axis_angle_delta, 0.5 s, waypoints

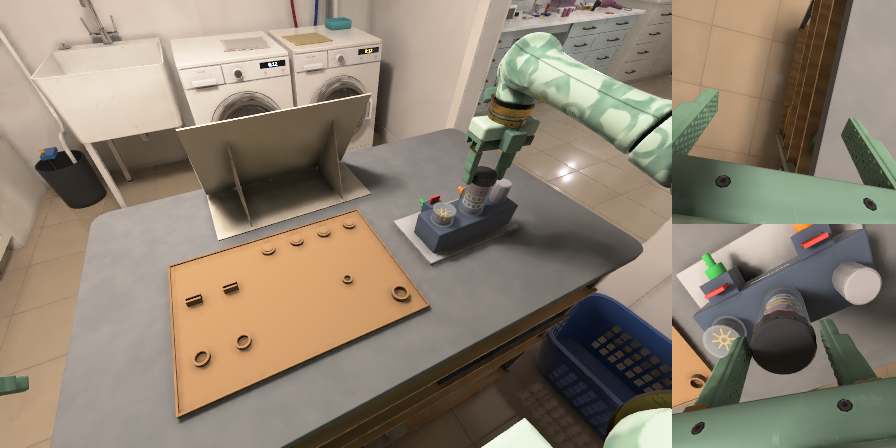R 499 -531 168, -1 0 -100, -21 -98 0, 62. L 476 363 80, 42 0 -91, 0 -100 0, 110. Base. Head -25 44. Camera 161 -35 526, 65 -30 -70, -42 -91 0

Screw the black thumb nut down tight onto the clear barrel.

right position: 0.0 0.0 -0.1; rotation: 0.01 0.00 1.00 59.9; gripper: 6.1
left position: 0.0 0.0 0.0
base: 0.0 0.0 0.0
